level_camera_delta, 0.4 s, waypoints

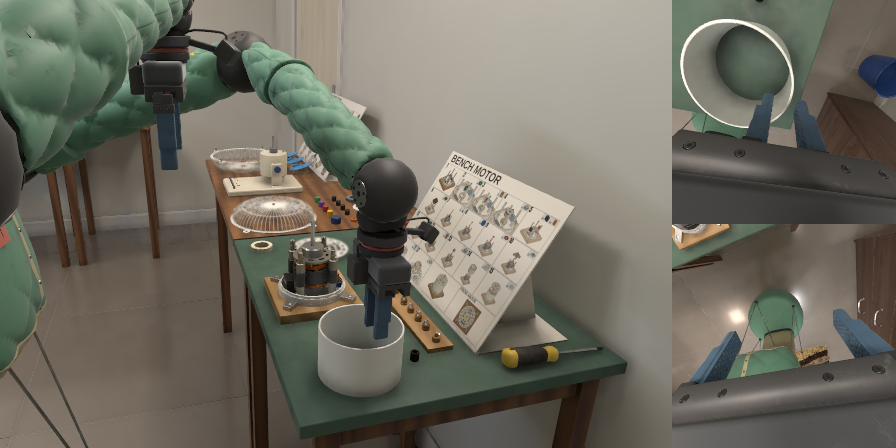R -224 171 732, 0 100 0, 22 0 -98, 110. L 71 417 691, -1 100 0, 30 1 -95, 26. Camera 540, 1 35 94, 100 -3 0

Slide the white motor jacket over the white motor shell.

R500500501 L503503491500500499500
